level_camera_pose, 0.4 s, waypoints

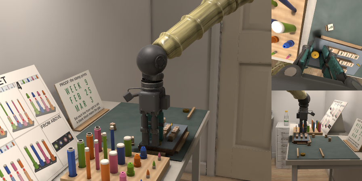R 40 407 924, 0 100 -1, 38 1 93, 29. Camera 1236, -1 27 96, 100 3 0
R510602481500600499538501593029

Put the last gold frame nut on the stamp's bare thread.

R512593488500600499555501584038
